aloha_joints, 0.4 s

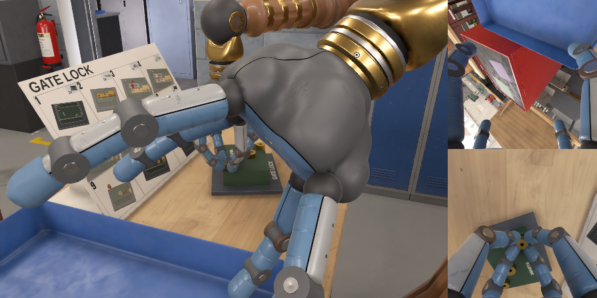R joints 23 26 -70 80 25 -90 103, 590 -5 915, -2 1 -100, 53 -85 -1, 17, tips 0 -18 177, 17 0 177, -1 18 177, -18 -1 178. L joints 14 -14 10 121 0 -57 15, 586 482 1090, 69 32 -64, -49 -45 -75, 195, tips 0 110 179, 110 0 179, 0 -110 179, -110 0 179. Torso joints 660. Base. Camera 518 700 1274, 10 -90 -42, -99 -10 -2
[0.237, -0.243, 0.175, 2.104, 0.004, -0.991, 0.254, 1.00, 0.000, 0.110, 0.179, 0.110, 0.000, 0.179, 0.000, -0.110, 0.179, -0.110, 0.000, 0.179, 0.401, 0.453, -1.223, 1.394, 0.439, -1.563, 1.793, 0.08, 0.000, -0.018, 0.177, 0.017, 0.000, 0.177, -0.001, 0.018, 0.177, -0.018, -0.001, 0.178, 0.660, 0.000, 0.000, 0.000]

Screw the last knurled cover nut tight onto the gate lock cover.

[0.237, -0.243, 0.175, 2.105, 0.005, -0.993, 0.253, 1.00, 0.000, 0.110, 0.179, 0.110, 0.000, 0.179, 0.000, -0.110, 0.179, -0.110, 0.000, 0.179, 0.328, 0.384, -1.064, 1.401, 0.340, -1.590, 2.388, 0.01, 0.000, -0.010, 0.173, 0.006, 0.001, 0.171, -0.001, 0.007, 0.171, -0.005, 0.000, 0.171, 0.659, 0.000, 0.000, 0.000]
